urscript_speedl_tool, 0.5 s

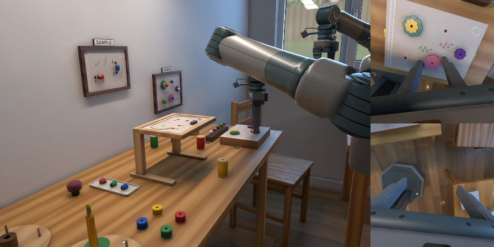R 563 133 1141, 0 100 0, 72 0 70, 128. L 295 329 1149, 0 100 0, 11 0 99, 51. Base. Camera 380, -1 25 97, 100 3 0

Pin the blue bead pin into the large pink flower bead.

speedl(in_tool([0.003, 0.001, 0.003, -0.01, 0.01, 0.00]), a=5) # right
rq_move(80) # right
speedl(in_tool([0.043, -0.065, -0.092, 0.00, 0.00, 0.00]), a=5) # left
rq_move(154) # left
set_base([0.000, 0.000, 0.000])
